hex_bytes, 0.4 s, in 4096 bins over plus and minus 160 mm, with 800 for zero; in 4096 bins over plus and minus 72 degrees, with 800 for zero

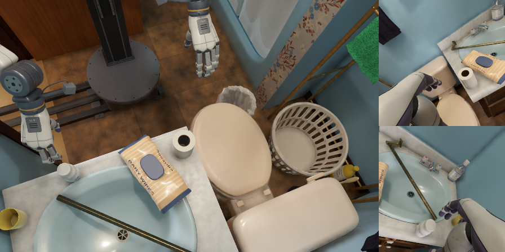R -330 813 237, 0 100 0, 9 0 -100, 69, tips 15 5 124, 24 88 125, 6 90 125, -10 40 67, -22 39 59. L 67 736 489, -8 99 -9, -38 6 92, 96, tips 15 12 123, 21 -106 124, 4 -106 125, -13 -107 122, -28 -104 102. Base. Camera 1826, 7 94 35, 100 -7 0

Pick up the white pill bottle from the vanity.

7A49629648058039857C37FF8847F97FA7C17FE7FF7BD7FA80080A7EA8048087EE9DD91A90A8C19677EC000800800800800800800800800800800800800800800800800800800
